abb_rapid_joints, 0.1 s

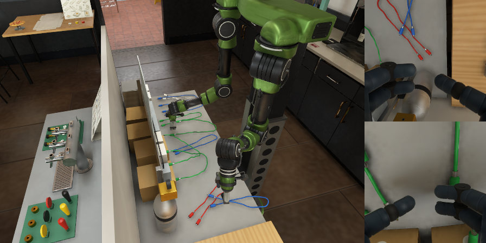R joints 13 -10 79 -44 -65 -81, 369 -356 45, 7 -1 -100, 6 100 0, 23, tips 0 -21 129, 12 19 131, -12 19 130. L joints 38 -10 134 -18 -99 -145, 310 420 350, 0 -18 -98, 19 97 -18, 22, tips 0 20 130, 12 -19 131, -12 -20 130. Torso joints 816. Base. Camera 590 912 1229, -17 -73 -66, -97 25 -2
T_ROB_R: MoveAbsJ [12.8,-9.6,79.3,-43.6,-65.3,-80.6], vmax, fine, tool0;
T_ROB_R: g_MoveTo 22.9;
T_ROB_R: Set_thumb [0.0,-20.9,129.2];
T_ROB_R: Set_index [11.5,19.4,130.5];
T_ROB_R: Set_middle [-11.5,18.9,130.2];
T_ROB_L: MoveAbsJ [38.4,-10.4,134.4,-17.9,-99.0,-145.4], vmax, fine, tool0;
T_ROB_L: g_MoveTo 22.4;
T_ROB_L: Set_thumb [0.0,20.0,129.6];
T_ROB_L: Set_index [11.5,-19.2,130.6];
T_ROB_L: Set_middle [-11.5,-19.7,130.5];
Set_torso [816.1];
Set_base [0.0,0.0,0.0];

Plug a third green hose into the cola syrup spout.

T_ROB_R: MoveAbsJ [10.0,-8.3,73.8,-44.9,-64.0,-75.1], vmax, fine, tool0;
T_ROB_R: g_MoveTo 22.7;
T_ROB_R: Set_thumb [0.0,-20.7,129.2];
T_ROB_R: Set_index [11.5,19.3,130.6];
T_ROB_R: Set_middle [-11.5,18.8,130.3];
T_ROB_L: g_MoveTo 22.6;
T_ROB_L: Set_thumb [0.0,20.0,129.7];
T_ROB_L: Set_index [11.5,-19.1,130.7];
T_ROB_L: Set_middle [-11.5,-20.0,130.3];
